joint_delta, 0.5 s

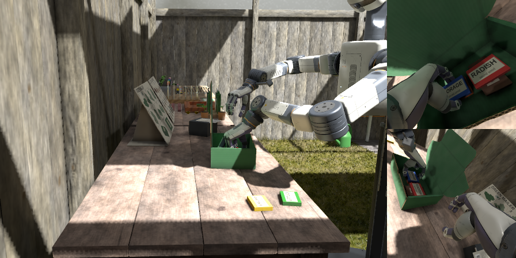R joints 80 78 -91 118 72 -30 13, 526 -262 149, 21 14 -97, 80 55 26, 47, tips 15 16 124, 24 78 125, 6 78 125, -10 40 66, -21 39 59. L joints 61 25 -80 98 30 -75 68, 578 32 32, 0 0 -100, -99 11 0, 51, tips 15 -11 124, 24 -78 126, 7 -78 126, -10 -43 55, -22 -42 51. Torso joints 659. Base. Camera 789 1378 428, -4 -98 -21, -100 4 0

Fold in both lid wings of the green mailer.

R500500500500500500500499t500501500i500500500m500499500r500500500l500500500 L502500502502503497499514t500504500i500490500m500492500r500502507l501503507 B500500500
